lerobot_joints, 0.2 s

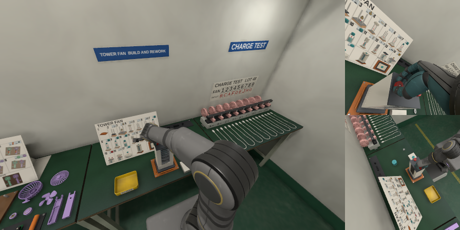R joints -29 -2 -12 122 -41 38 70, 457 59 254, -1 0 -100, 91 -42 -1, 12, tips 14 25 104, 20 48 105, 5 51 105. Torso joints 569. Base. Camera 20 128 775, 75 -29 -60, -36 -93 0
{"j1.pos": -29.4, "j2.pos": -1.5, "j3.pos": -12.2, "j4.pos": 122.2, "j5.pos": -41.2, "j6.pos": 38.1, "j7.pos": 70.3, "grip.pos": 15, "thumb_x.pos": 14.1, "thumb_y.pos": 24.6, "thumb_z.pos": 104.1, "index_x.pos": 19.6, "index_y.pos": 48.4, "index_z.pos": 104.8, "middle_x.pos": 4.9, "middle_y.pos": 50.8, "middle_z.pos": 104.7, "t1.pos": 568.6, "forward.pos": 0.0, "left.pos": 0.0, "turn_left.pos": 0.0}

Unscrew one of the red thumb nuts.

{"j1.pos": -29.7, "j2.pos": -5.2, "j3.pos": -20.2, "j4.pos": 125.9, "j5.pos": -19.1, "j6.pos": 23.8, "j7.pos": 25.2, "grip.pos": 0, "thumb_x.pos": 13.4, "thumb_y.pos": 37.0, "thumb_z.pos": 100.2, "index_x.pos": 18.7, "index_y.pos": 43.3, "index_z.pos": 103.1, "middle_x.pos": 4.8, "middle_y.pos": 44.9, "middle_z.pos": 102.2, "t1.pos": 568.6, "forward.pos": 0.1, "left.pos": 0.1, "turn_left.pos": 0.0}
